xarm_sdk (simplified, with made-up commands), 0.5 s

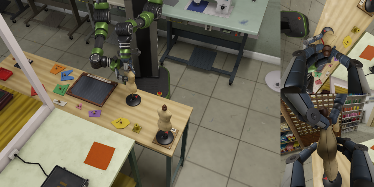R 688 -24 240, 65 75 -17, 76 -65 0, 43, tips 0 -32 145, 12 28 146, -12 28 146. L 692 -25 304, -1 1 -100, 100 -5 -1, 15, tips 0 17 144, 12 -17 147, -12 -13 144. Base. Camera 1709 183 1338, -62 -10 -78, -5 100 -8
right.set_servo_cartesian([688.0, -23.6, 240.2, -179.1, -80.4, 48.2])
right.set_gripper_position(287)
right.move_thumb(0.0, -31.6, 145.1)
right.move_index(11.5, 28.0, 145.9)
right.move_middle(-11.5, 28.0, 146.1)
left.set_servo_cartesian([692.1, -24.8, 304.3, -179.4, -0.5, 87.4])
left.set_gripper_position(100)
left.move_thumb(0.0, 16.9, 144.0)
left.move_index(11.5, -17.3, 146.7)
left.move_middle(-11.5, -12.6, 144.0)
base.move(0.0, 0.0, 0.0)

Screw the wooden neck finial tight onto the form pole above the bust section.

right.set_servo_cartesian([687.7, -25.3, 238.8, -178.3, -80.3, 47.4])
right.set_gripper_position(187)
right.move_thumb(0.0, 3.4, 132.0)
right.move_index(11.5, -0.3, 134.9)
right.move_middle(-11.5, 1.8, 136.9)
left.set_servo_cartesian([693.7, -23.7, 305.5, -179.9, -0.2, 84.4])
left.set_gripper_position(146)
left.move_thumb(0.0, 20.1, 143.2)
left.move_index(11.5, -21.3, 146.2)
left.move_middle(-11.5, -15.9, 143.2)
base.move(-0.1, -0.1, 0.0)
